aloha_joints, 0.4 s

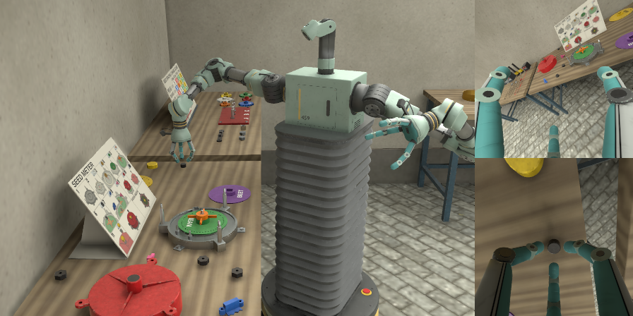R joints 67 109 -95 108 109 -73 -146, 202 -608 42, 0 0 -100, -97 26 0, 38, tips 0 -27 146, 23 13 146, -24 14 146. L joints -28 61 60 134 -87 68 -132, 364 339 333, 71 -64 -29, -69 -72 -11, 142, tips 0 82 147, 71 -41 147, -71 -41 147. Torso joints 370. Base. Camera 1769 741 844, -77 -52 -37, -55 84 -3
[-0.484, 1.066, 1.056, 2.346, -1.524, 1.182, -2.305, 1.00, 0.000, 0.082, 0.147, 0.071, -0.041, 0.147, -0.071, -0.041, 0.147, 1.171, 1.905, -1.654, 1.884, 1.910, -1.282, -2.542, 0.27, 0.000, -0.027, 0.146, 0.023, 0.013, 0.146, -0.024, 0.014, 0.146, 0.370, 0.000, 0.000, 0.000]

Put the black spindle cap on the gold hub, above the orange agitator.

[-0.484, 1.066, 1.057, 2.347, -1.523, 1.183, -2.305, 1.00, 0.000, 0.082, 0.147, 0.071, -0.041, 0.147, -0.071, -0.041, 0.147, 1.162, 1.875, -1.726, 1.857, 1.856, -1.184, -2.569, 0.27, 0.000, -0.027, 0.146, 0.024, 0.013, 0.146, -0.023, 0.014, 0.146, 0.370, 0.000, 0.000, 0.000]
